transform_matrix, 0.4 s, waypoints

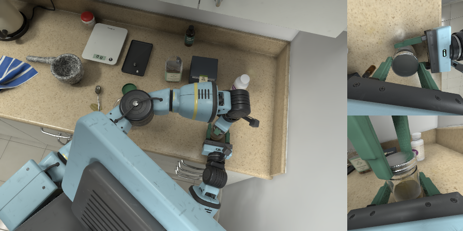R 609 16 52, 83 53 -16, 54 -84 -1, 64. L 603 11 111, 0 -1 -100, -100 -7 0, 61. Base. Camera 228 -15 962, 30 21 -93, 68 -73 5
right matrix: 0.143 0.536 0.832 0.609 0.082 -0.844 0.530 0.016 0.986 -0.008 -0.165 0.052; gripper: 0.064
left matrix: 0.072 -0.997 -0.001 0.603 -0.997 -0.072 -0.005 0.011 0.005 0.001 -1.000 0.111; gripper: 0.061
base: 0.000 0.000 0.000

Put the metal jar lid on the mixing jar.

right matrix: 0.145 0.536 0.832 0.609 0.090 -0.844 0.528 0.017 0.985 -0.002 -0.170 0.052; gripper: 0.054
left matrix: 0.071 -0.997 -0.001 0.598 -0.997 -0.071 -0.011 0.010 0.011 0.002 -1.000 0.109; gripper: 0.051
